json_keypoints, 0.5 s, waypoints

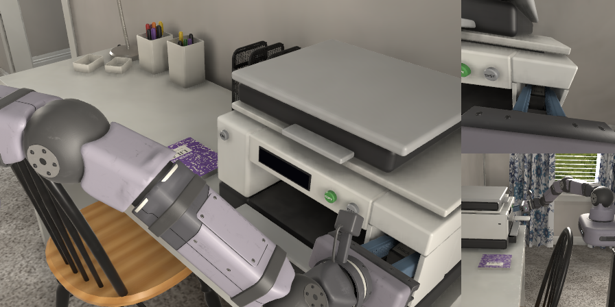R 577 -509 115, 96 -3 -27, -3 -100 0, 31. Camera 25 -710 604, 58 62 -53, 74 -68 0
{"arm": {"points": [461.2, -505.1, 147.2, 577.5, -483.3, 114.7, 575.8, -534.3, 114.6]}}

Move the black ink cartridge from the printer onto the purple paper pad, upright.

{"arm": {"points": [453.3, -504.6, 164.3, 569.1, -498.2, 131.8, 568.4, -518.3, 131.7]}}
